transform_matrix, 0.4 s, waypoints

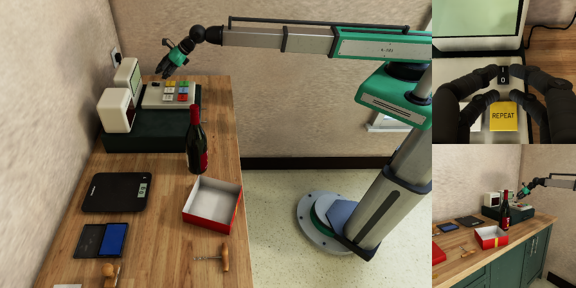R 863 651 188, 50 50 -71, 71 -70 0, 10, tips 18 -12 147, 18 14 147, -18 14 147, -18 -14 147. Camera -72 1272 811, 49 -52 -70, -72 -69 1
matrix: 0.501 0.709 0.496 0.863 0.502 -0.705 0.501 0.651 0.705 -0.002 -0.709 0.188; gripper: 0.010; thumb: 0.018 -0.012 0.147; index: 0.018 0.014 0.147; middle: -0.018 0.014 0.147; ring: -0.018 -0.014 0.147

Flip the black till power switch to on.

matrix: 0.541 0.709 0.452 0.897 0.541 -0.705 0.458 0.687 0.644 -0.004 -0.765 0.174; gripper: 0.001; thumb: 0.018 -0.005 0.147; index: 0.018 0.005 0.147; middle: -0.018 0.006 0.147; ring: -0.018 -0.006 0.147
